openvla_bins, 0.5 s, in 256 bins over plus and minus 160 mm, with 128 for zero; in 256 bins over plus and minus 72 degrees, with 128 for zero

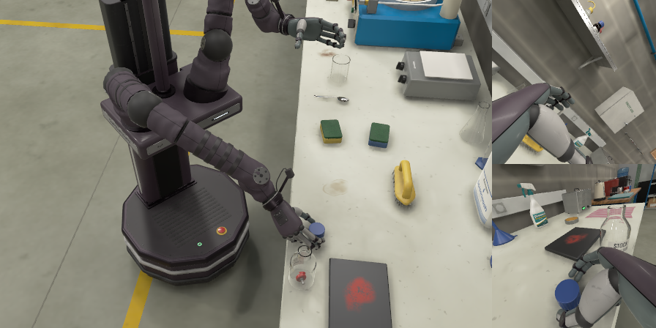R 205 198 1476, 70 40 60, 20 69 -69, 59, tips 15 5 140, 24 79 141, 6 79 140, -9 32 70, -22 32 63. L 214 -358 1453, 20 67 -71, -97 21 -7, 114, tips 15 24 137, 21 -109 141, 4 -109 141, -13 -110 136, -28 -111 118. Camera 1209, -1 -70 -71

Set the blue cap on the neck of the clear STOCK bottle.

128 128 128 128 128 128 99 128 132 128 128 119 128 128 120 128 128 128 128 128 128 128 128 128 128 128 128 128 255 128 128 128 128 128 128 128 128 128 128 128 128 128 128 128
